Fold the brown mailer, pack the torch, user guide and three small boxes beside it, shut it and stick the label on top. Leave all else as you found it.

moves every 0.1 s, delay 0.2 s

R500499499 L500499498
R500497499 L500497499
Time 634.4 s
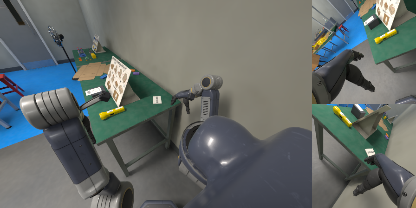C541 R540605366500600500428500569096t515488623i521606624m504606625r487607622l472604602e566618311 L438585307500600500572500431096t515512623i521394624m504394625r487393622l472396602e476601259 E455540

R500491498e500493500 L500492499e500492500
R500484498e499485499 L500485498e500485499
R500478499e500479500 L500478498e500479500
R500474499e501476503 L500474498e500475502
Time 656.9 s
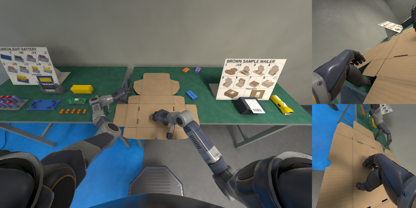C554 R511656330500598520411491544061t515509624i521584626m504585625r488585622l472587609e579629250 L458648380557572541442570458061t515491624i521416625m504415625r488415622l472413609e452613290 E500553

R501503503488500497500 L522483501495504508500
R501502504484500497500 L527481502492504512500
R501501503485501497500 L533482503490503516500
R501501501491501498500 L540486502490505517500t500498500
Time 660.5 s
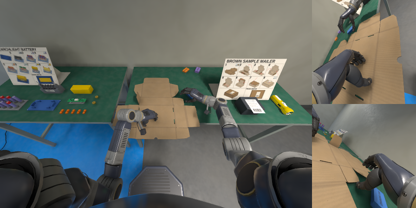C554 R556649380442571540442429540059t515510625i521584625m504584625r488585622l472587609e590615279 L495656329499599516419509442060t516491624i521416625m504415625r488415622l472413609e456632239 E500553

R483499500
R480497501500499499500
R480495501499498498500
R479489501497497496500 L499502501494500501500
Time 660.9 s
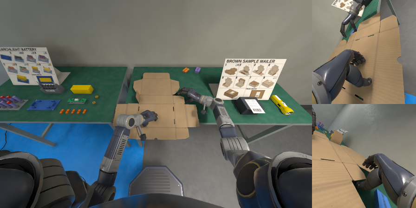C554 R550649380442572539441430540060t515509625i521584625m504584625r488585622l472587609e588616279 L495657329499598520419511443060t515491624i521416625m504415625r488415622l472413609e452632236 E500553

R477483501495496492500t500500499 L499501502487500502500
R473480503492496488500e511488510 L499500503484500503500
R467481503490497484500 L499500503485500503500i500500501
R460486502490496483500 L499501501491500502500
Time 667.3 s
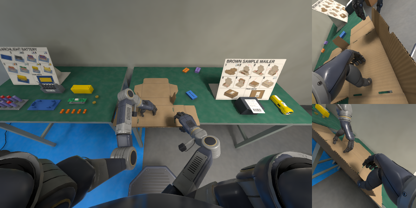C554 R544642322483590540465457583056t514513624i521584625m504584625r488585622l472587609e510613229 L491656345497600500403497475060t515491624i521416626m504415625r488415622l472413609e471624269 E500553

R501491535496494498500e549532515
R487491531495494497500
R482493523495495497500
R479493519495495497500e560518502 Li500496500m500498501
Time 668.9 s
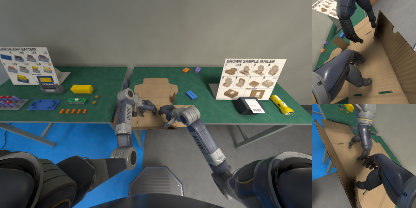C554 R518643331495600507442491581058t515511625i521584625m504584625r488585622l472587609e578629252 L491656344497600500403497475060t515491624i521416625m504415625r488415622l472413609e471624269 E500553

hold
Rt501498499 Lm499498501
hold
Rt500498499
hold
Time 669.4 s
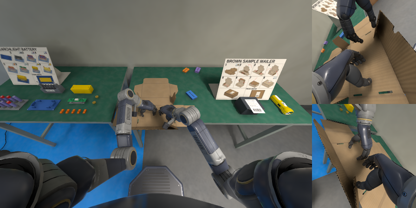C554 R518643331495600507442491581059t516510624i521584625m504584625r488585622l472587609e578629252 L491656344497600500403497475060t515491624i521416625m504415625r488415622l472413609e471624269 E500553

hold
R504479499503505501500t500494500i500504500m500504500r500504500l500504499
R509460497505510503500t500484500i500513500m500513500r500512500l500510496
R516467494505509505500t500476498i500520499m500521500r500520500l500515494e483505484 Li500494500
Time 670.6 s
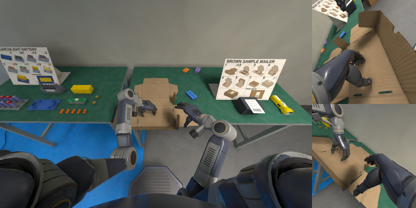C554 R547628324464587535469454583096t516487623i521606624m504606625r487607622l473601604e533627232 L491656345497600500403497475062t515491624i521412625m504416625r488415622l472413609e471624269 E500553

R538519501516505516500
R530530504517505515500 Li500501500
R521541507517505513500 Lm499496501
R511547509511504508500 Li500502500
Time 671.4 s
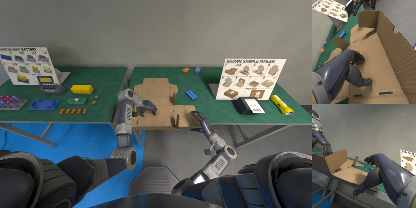C554 R563653333447556563496424564096t515487623i521606624m504606625r487607622l473601604e537629239 L491656345497600500403497475062t515491624i521412625m504417625r488415622l472413609e471624269 E500553

R498471512e500500501 Li501505501
R494462508498503501500t499504501 Li501505500
R490458507495507502500t498505502 Li501505500m500495501
R482459505492512502500t498507503 Li501505500
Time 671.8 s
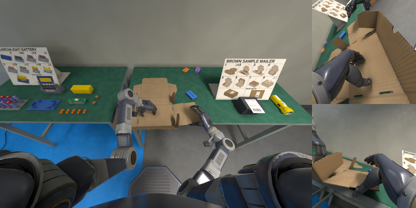C554 R563643339448558563497425566096t516483621i521606624m504606625r487607622l473602604e539629238 L491656345497600500403497475061t515491624i521414626m504416626r488415622l472413609e471624269 E500553

R475464505488515501500t499508503 Li500504500
R468472505485516499500t499509503e456478487
R463479504485516496500t500508502e454472487
R459486503488514492500t501506502e452465484 Lm501497501
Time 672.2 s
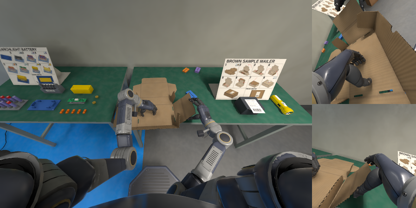C554 R553629341460568561511438577096t513487623i521606624m504606625r487607622l473602604e523623234 L491656345497600501403497475061t515491624i521415626m503415625r488415622l472413609e471624269 E500553

R456493501492511488500t503503501e452457481
R454500500496506486500e462458477
R457505499499502487500t505500500e478468476
R473505499500500493500t506498500e491483484
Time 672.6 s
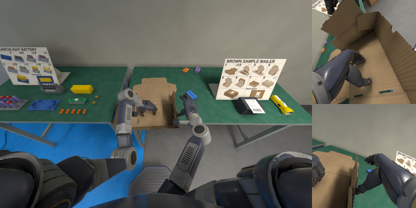C554 R536626342482581556515446582096t512492624i521606624m504606625r487607622l473602603e505606225 L491656345497600500403497475061t515491624i521415625m503415625r488415622l472413609e471624269 E500553

R489503499t507497500e497494494
Rt507496499e499499499 Li500505500m502498501
R498501499t507495499
Rt507494499
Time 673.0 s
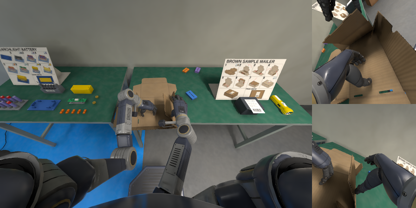C554 R530627341488581557512444582096t513492624i521606624m504606625r487607622l473602603e502602222 L491656345497600500403497475061t515491624i521415625m504415625r488415622l472413609e471624269 E500553

Lm501498501
Rt506494498l499502499
Li499505500
Rt505495498 Lm501499501
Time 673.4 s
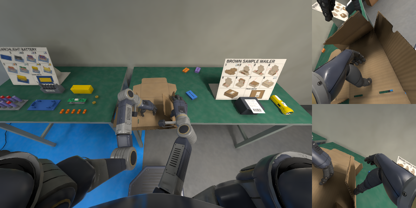C554 R530627341487581557512444582096t516490624i521606624m504606625r487607622l473603603e502602221 L491656345497600500403497475061t515491624i521416625m504415625r488415622l472413609e471624269 E500553

R498502499t505495498e495495502
Rt506495499e487486508
Re481478512
Rt504496499e480475515
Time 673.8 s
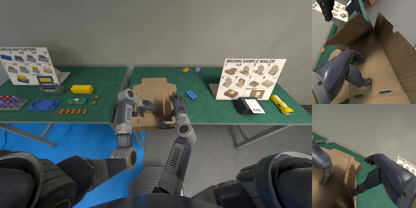C554 R529627341487581557512444582096t517488623i521606624m504606625r487607622l472604602e499599223 L491656345497600500403497475061t515491624i521416625m504415625r488415622l472413609e471624269 E500553

Rt502497499e481473517 Li500504500
Rt501497499e482472519 Lm501499501
R499500497500499500500t500497499e488479514
R498496490501496498500e499496494 Lm500500501
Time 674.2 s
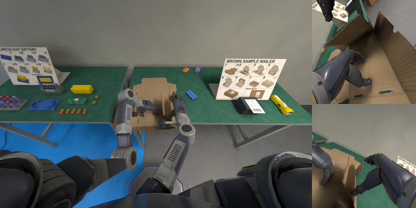C554 R529627341487581557512445582096t518487623i521606624m504606625r487607622l472604602e491588230 L491656345497600500403497475061t515491624i521416625m504415625r488415622l472413609e471624269 E500553

R497491482502493496500t500497499e510512476
R496489478502491495500t500499499e514515471
R497493477500490495500t499501500e509507480
R498503476495489494500t498503501e501497494
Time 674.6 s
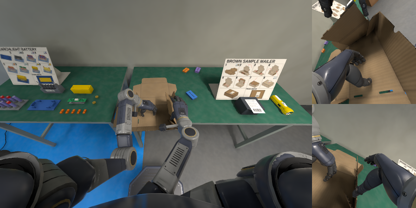C554 R528624335486581557501443582096t517485622i521606624m504606625r487607622l472604602e494589223 L491656345497600500403497475061t515491624i521416625m504415625r488415622l472413609e471624269 E500553

R498513474490487492500e498497502
R498518475488485491500e503508501 Lm501501501
R498522479488486492500e508516501
R499534489488492494500e506514504
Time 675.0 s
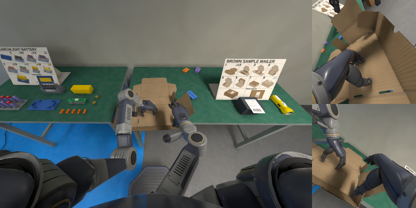C554 R527629324486589544478454586096t515487623i521606624m504606625r487607622l472604602e495590221 L491656345497600500403497475061t515491624i521416625m504415625r488415622l472413609e471624269 E500553

R498542501489497496500e508517507
R498532516490500497500e510523515
R497518526489500497500e506521528
R497509529488500496500e503515537 Li500503500m500501501
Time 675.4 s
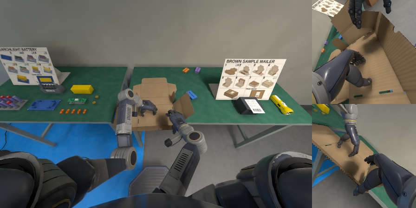C554 R527644323490595528469470590096t515488623i521606624m504606625r487607622l472604602e499599225 L491656345497600501403497475061t515491624i521416625m504415625r488415622l472413609e471624269 E500553

R498506527487500495500e504513537
R498508520485500495500t499503501e508513533 Lm500502501
R498511512483500494500t499503501e506508529
R496513504486500495500t499504501e506507518
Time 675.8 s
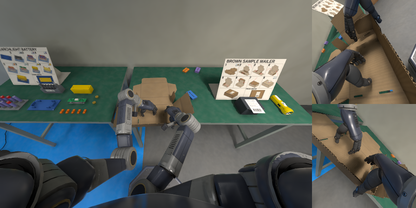C554 R526649334498600504468496594096t515486622i521606624m504606625r487607622l472604602e501605240 L491656345497600500403497475060t515491624i521416625m504415625r488415622l472413609e471625269 E500553

R495514498489500496500e507509507
R494514495490500497500t500503501e504505504
R494514495491500497500 L497503497498499503500t500495500i500507500m500506501r500505500l500504500
Rt501502501 L495484498498495502500i500506500m500505500
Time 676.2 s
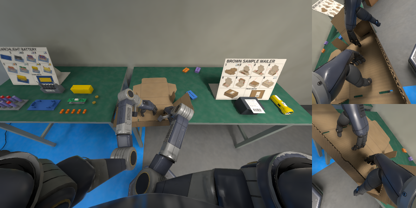C554 R524653333504599488468513594096t514488623i521606624m504606625r487607622l472604602e503607246 L491656345497600501403497475060t515491624i521417625m504415625r488415622l472413609e471624269 E500553

R498507498 L492465499500490499500t500495500i500504500r500505500l500504500
L483459497503484494500t500496500m500504499r500504500l500504500
Rt502504501 L473465492505480490500t500496500i500502500m500502500
Rm501499502 L467469488506478488500t501486498i500508499m500505499
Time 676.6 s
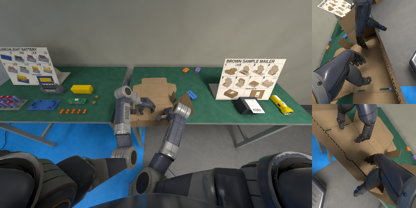C554 R524654333505599486468515594096t514487623i521606624m504607624r487607622l472604602e502607246 L487644344500600502408501461049t515486624i521423625m504421625r488421622l473418610e471625269 E500553

Rm501498502 L467472486506477488500t500496500i500503500m500501500
Rm501499502 L469480479507477490500t500502500i500498500
L472488472507478492500
Rt501500500 L475494469506480494500
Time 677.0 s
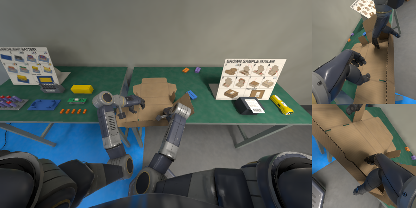C554 R524654333505599487469514594096t515490623i521606624m503605625r487607622l472604602e503607246 L474632337515598515428521434039t515479624i521426625m504424625r488422622l473420610e466630256 E500553

L478498469506482495500
Rm502501502 L481504471506483496500
L484515473506483496500e451477420
L488524483504485497500e467474437
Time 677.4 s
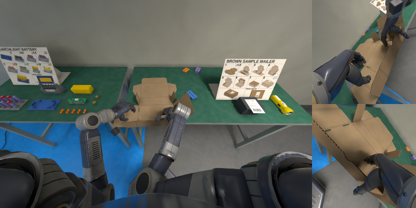C554 R524654333505599487469514594096t516489623i521606624m503605625r487607622l472604602e503607246 L464631325516595528451533419045t515483624i521423625m504423625r488422622l473420610e448630226 E500553

Rm502501501 L494528505502491498500
L501526525500499500500t500495500i500504500m500505500r500505500l500503500
Rt500503500 L506517534496509503500
Rm503500500 L511508535493516505500t500500501i500504500l500504500
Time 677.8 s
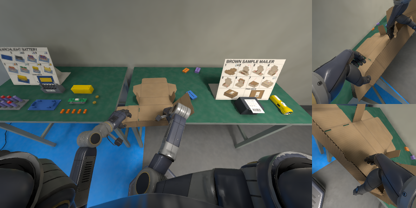C554 R524654333506599487469514594096t516489623i521606624m503607626r487607622l472604602e503607247 L461642326514593534463537415044t515483624i521424625m504424625r488423622l473421610e442626214 E500553

Rt499503500 L520503531492520505500t500494499m500499500r500503500l500505500
L529502526492523505500t501483496i500507499m500502499
Rm503502501 L537501517493524506500t502472492i500511497m500504498r500502500
L542500508494524507500t502479494i500509498e529491543
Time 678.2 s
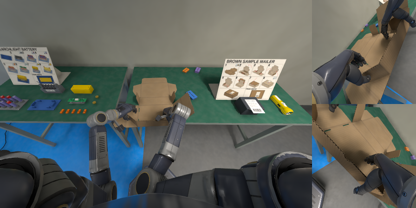C554 R524654333506599487469514594096t516492623i521606624m504606625r487607622l472604602e503607246 L469645339515597519438524426034t515477624i521429625m504427625r488428622l472427610e460632244 E500553

L541500497494522508500t499511503i500495501m500499501r500499500l500499500
L539500487495521507500t499523506
L532501481497518505500t499525505i500491502
L525501478498515503500t501516502i500497501
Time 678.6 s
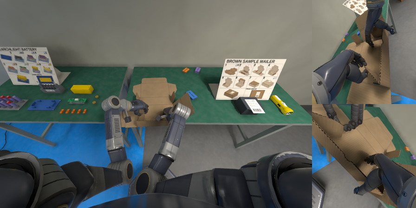C554 R524654333506599487469514594096t516492623i521606624m504606625r487607622l472604602e503607246 L486645338509599506414511450028t514473624i521431625m504429625r488428622l472427610e469629257 E500553

Rm502503501 L515500484499509502500
Lt502503500i500501500
Lt502498500
Lt502496500
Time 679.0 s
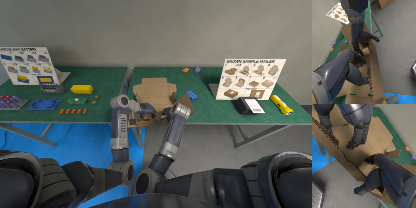C554 R524654333506599487469514594096t516492623i521606624m504606625r487607622l472604602e503607246 L493645332506600503407507463045t514488625i521428625m504428625r488428622l472426610e469629257 E500553

Lt501495500
Lt501494500
Lt501493499
L501501501t501494499
Lt501495499
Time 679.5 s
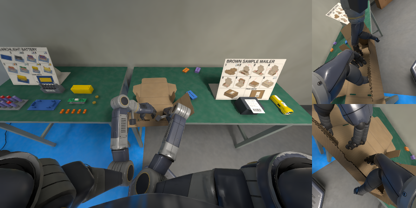C554 R524654333506599487469514594096t516492623i521606624m504606625r487607622l472604602e503607246 L493645332506600503407507463040t515483625i521428625m504428625r488428622l472426610e469629257 E500553

L500500500
Rm502503500 Lt500497500
Lt500498500
Lt500499500
hold
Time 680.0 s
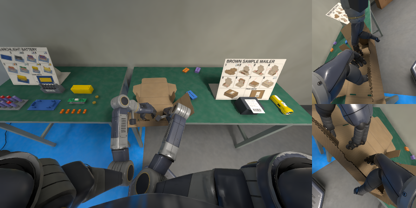C554 R524654333506599487469514594096t516492623i521606624m504606625r487607622l472604602e503607246 L493645332506600503407507463033t515477624i521428625m504428625r488428622l472426610e469629257 E500553

Rm502503501
Lt500501500
hold
hold
Lt501501500
hold
Lt501501500
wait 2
Lt500501500
Rm501504500
L499485501500500499500
L498463502501499497500
Rm502504501 L493460515502501499500t501501501
L485475532502506502500
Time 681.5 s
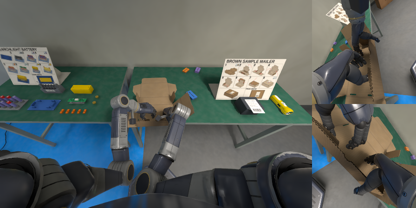C554 R524654333506599487469514594096t516492623i521606624m504606625r487607622l472604602e503607246 L493641333507600503408508463035t515478624i521428625m504428625r488428622l472426610e471628260 E500553

L480490545501509504500t500499500
Rt499500500 L479497550501510506500e501473550
L478500550502510506500e495471547
L479500550502510506500
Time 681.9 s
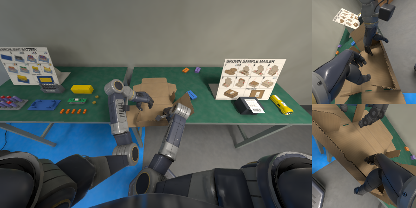C554 R524654333506599487469514594096t516492623i521606624m504606626r487607622l472604602e503607246 L486631347504600505404506471035t515479625i521428625m504428625r488428622l472426610e473618281 E500553

L479501550503510506500
L479503549503510506500
Rm502505500 L483512537502508504500
L491523520t500499500i500501500m500501500r500501500
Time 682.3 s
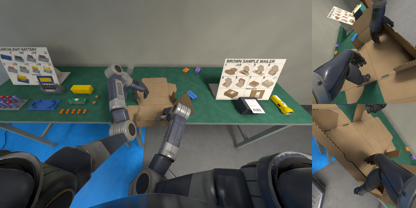C554 R524654333506599487469514594096t515491623i521606624m504606626r487607622l472604602e503607246 L476632369496600507401497487035t515478624i521428625m504428625r488428622l472426610e465603299 E500553

Rt500501500 L497524507t500495500i500505500m500505500r500505500l500504500
L499515502
L500508501501500499500t500495500i500505500m500505500r500505500l500504500
L500506500501500498500t500496500i500505500m500505500r500505500l500505500
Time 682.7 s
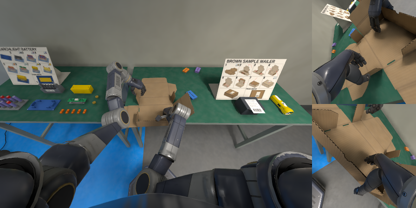C554 R524654333506599487469514594096t515492623i521606624m504606626r487607622l472604602e503607245 L471640377494600508400495492029t515475624i521431625m504431625r488431622l472428610e462600302 E500553

R499509498m502505499 L499506500t500496500i500505500m500505500r500505500l500505500
R500511499 L499506500500500498500t500496500i500505500m500505500r500505500l500506500
R501513499495498500500 L500504500t500496500i500505500m500505500r500505500l500506500
R502514499 Lt500496500i500505500m500505500r500505500l500506500
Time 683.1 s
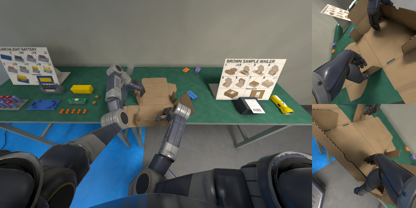C554 R524654333506599487469514594096t515492623i521606624m504606625r487607622l472604602e503607246 L471642377496600509400497492018t515470624i521437625m504437625r488437622l472434610e461601302 E500553

R502515499495498500500 L500501501t500496500i500505500m500505500r500505500l500506500
Rm501507501 Lt500495500i500506500m500505500r500505500l500506500
Rt500501501m501508502 Lt500495500i500506500m500505500r500505500l501506500
Lt500495500i500506500m500505500r500505500l501505500
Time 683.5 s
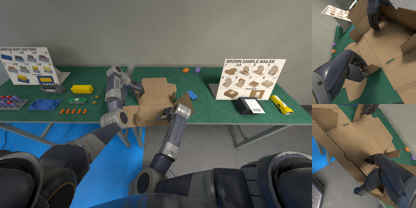C554 R524655334505599488468513594096t516492623i521606624m505605624r487607622l472604602e504608247 L471643377498600508400498492008t515466624i521443626m504443625r488443622l472441610e461601302 E500553

Lt500495500m500504500r500504500
Rm500509501 Lt500495498i500503498m500501499r500506500l500505499
Rt499502500 Lt501488495i500506497m500502498
Rt499502500m500510501 Lt502480491i499509495m501504497r500504498
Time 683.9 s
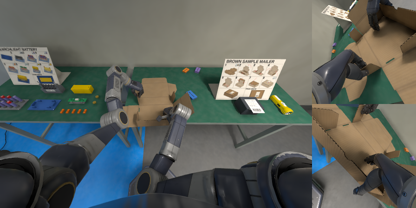C554 R524655334505599489468512594096t516490623i521606624m505605625r487607622l472604602e504608247 L471643378498600509400498492000t515463625i521448626m504448626r488448622l473447610e461601303 E500553

Rm499510501 Lt502479491i499509496r501505498l500501500
Rt499502501m499511501
Rm499512500 Lt502480492r501505498
Rt498502501 L502501502
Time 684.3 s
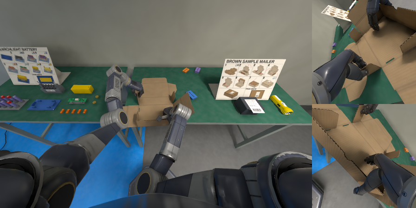C554 R524654334505599490468511594096t516492623i521606624m505604626r487607622l472604602e504608246 L471643378498600509400498492000t515462624i521449625m505448625r487449623l472451609e461601302 E500553

Rm499513499 L502501503r501506497
Rt499501500
hold
Rm499513499
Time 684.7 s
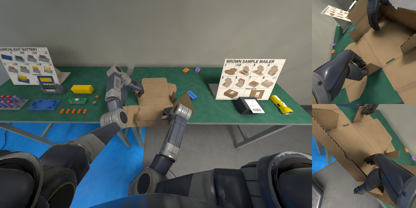C554 R524654334505599490467511594096t515492623i521606624m504605626r487607622l472604602e504608247 L471643378498600509400498493000t515462624i521449625m505448625r487449623l472451609e461600303 E500553

Rm499514499
hold
hold
Rm499515499
hold
Rm498515498
Rm498516498
hold
hold
Rm498516497
Rm498517497 Lm500503499r502507497
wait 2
Rt501500500m498517497
hold
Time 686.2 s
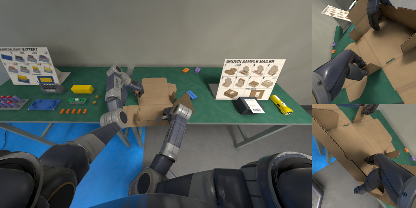C554 R524654334505599489467511594096t516492623i521606624m504606625r487607622l472604602e504608247 L471643378498600509400498493000t516462624i521449625m505448625r488449623l472451609e461600303 E500553

Rm498518497
hold
Rt499500500
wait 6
Li500508497r501507496
Rt499501500m498518497
hold
hold
L501499497507499500500
L501498492513499500500
L501498489515500500500
Rm498519496 L501499489515500500500
